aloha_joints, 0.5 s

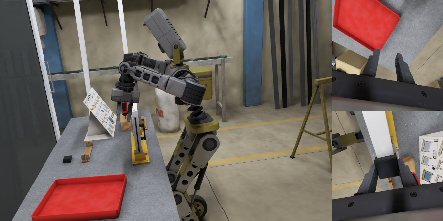R joints 107 51 -85 129 -70 97 -10, 312 -165 1035, 0 0 -100, 100 -1 0, 40. L joints 140 84 -116 118 92 -102 132, 364 402 1063, 21 13 -97, -96 -16 -23, 32. Torso joints 385. Base. Camera 314 1518 1436, -11 -95 -31, -99 14 -8
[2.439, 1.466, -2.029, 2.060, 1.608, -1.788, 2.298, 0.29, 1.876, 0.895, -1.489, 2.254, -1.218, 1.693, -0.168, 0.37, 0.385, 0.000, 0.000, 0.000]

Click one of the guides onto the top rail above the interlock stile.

[2.437, 1.462, -2.031, 2.057, 1.608, -1.784, 2.299, 0.29, 1.872, 0.899, -1.522, 2.263, -1.242, 1.667, -0.172, 0.28, 0.385, 0.000, 0.000, 0.000]
